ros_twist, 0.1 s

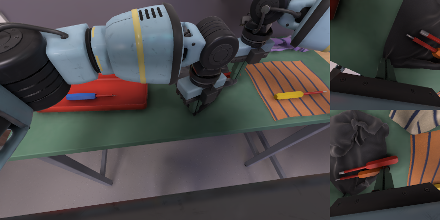R 557 -288 36, -1 0 -100, 11 -99 0, 2. L 456 -127 14, 0 1 -100, 33 -94 -1, 2. Base. Head -7 56. Camera 213 -8 380, 55 -7 -83, -12 -99 0

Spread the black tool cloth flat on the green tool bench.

right_twist: {linear: {x: -0.016, y: 0.001, z: 0.022}, angular: {x: 0.00, y: -0.10, z: 0.00}}
right_gripper: {position: 0.000}
left_twist: {linear: {x: -0.009, y: 0.002, z: 0.010}, angular: {x: -0.01, y: 0.03, z: -0.08}}
left_gripper: {position: 0.000}
cmd_vel: {linear: {x: 0.000, y: 0.000}, angular: {z: 0.00}}
head: {pan: 0.00, tilt: 0.00}
